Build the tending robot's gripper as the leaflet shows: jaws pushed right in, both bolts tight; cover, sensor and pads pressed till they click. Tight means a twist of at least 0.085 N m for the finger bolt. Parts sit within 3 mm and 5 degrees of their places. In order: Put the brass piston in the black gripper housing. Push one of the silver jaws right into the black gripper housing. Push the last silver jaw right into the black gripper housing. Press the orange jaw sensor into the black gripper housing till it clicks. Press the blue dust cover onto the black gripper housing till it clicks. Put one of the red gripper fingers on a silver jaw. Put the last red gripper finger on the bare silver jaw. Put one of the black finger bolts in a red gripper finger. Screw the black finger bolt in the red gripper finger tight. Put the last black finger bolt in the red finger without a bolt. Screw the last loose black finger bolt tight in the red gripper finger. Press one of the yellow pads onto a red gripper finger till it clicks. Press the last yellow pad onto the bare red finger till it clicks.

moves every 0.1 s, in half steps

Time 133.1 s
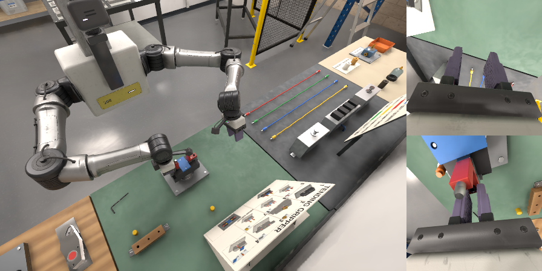C554 R462690339500600500547500412013e384636314 L535673371523595477450532580038e532639463

R510500489500376500500
R511498492500376500500
R511500497500376500500
R513500498500376500500
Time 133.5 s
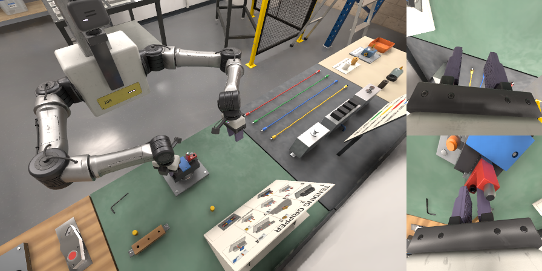C554 R464689337500600500598500479013e386637315 L535673371523595477450532580038e532639463

R513500500500376500500
R512500502500382500487
R509500505498418499500
R505500503498458499500
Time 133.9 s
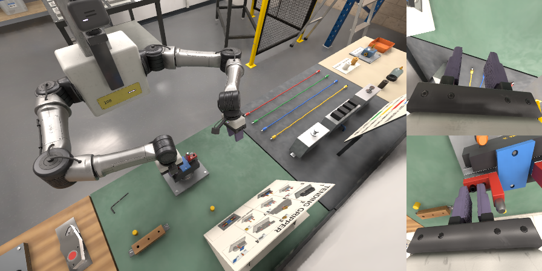C554 R466690337500600500585500553013e388638316 L535673371523595477450532580038e532639463

R502500501500484500500
hold
hold
hold
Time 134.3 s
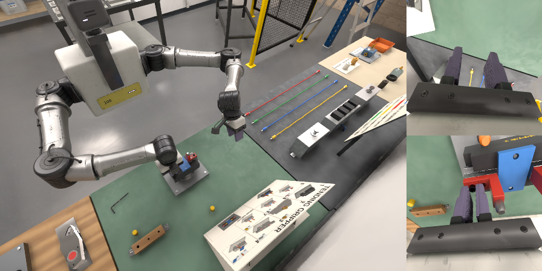C554 R467690338500600500581500559009e388638316 L535673371523595477450532580038e532639463

hold
hold
R494500499500550500500
R488500496500598500500e491494495
R486500497500622500500e491490495
